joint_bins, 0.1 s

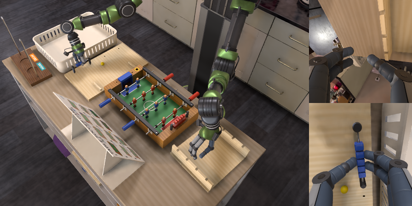R joints 23 46 41 33 -100 69, 666 -420 931, 0 -8 -100, -1 -100 8, 9, tips 0 -13 144, 12 13 146, -12 13 146. L joints 25 33 80 -20 -106 -48, 675 509 1049, 58 9 -81, -76 42 -50, 25, tips 0 21 145, 12 -21 147, -12 -21 146. Torso joints 713. Base. Camera 1173 755 2056, -43 -45 -78, -73 69 1

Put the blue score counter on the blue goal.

127 125 142 130 120 135 0 128 128 128 128 128 128 128 128 128 128 128 128 128 128 128 50 128 128 128 128 128 128 128 128 128 128 128 128 128
